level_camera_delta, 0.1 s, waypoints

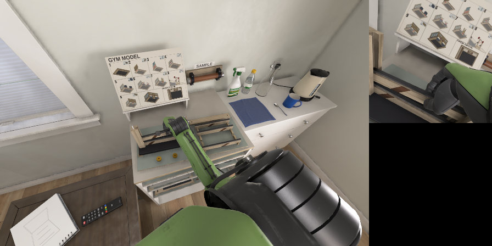R -98 628 432, -17 98 2, -24 -6 97, 7, tips 16 36 124, 24 58 125, 7 57 125, -10 43 56. Base. Head -33 52. Camera 747, 0 79 62, 100 0 0

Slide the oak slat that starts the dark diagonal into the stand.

R502524500500501498493t501520492i498491496m499490496r500500500 B500500500 E504500
